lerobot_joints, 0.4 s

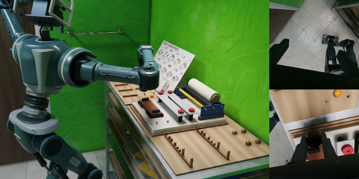R joints 87 69 -78 115 -88 98 -15, 400 -314 106, 0 0 -100, 87 -49 0, 30. L joints 2 134 10 95 135 -96 10, 356 412 328, 0 0 -100, 0 -100 0, 110. Torso joints 358. Base. Camera -659 -1153 640, 70 60 -37, 66 -75 3
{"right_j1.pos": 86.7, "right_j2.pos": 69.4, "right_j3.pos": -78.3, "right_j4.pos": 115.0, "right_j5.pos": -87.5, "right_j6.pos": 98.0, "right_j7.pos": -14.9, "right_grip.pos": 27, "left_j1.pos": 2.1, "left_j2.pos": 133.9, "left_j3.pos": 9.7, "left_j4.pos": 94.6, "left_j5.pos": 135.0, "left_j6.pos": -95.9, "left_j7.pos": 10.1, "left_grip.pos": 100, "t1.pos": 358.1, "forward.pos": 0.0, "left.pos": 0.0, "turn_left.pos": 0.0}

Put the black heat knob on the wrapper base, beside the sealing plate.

{"right_j1.pos": 85.3, "right_j2.pos": 88.4, "right_j3.pos": -75.9, "right_j4.pos": 121.1, "right_j5.pos": -85.2, "right_j6.pos": 98.0, "right_j7.pos": -28.4, "right_grip.pos": 19, "left_j1.pos": 2.2, "left_j2.pos": 133.9, "left_j3.pos": 9.7, "left_j4.pos": 94.6, "left_j5.pos": 135.0, "left_j6.pos": -95.9, "left_j7.pos": 10.1, "left_grip.pos": 100, "t1.pos": 358.1, "forward.pos": 0.1, "left.pos": -0.1, "turn_left.pos": 0.0}
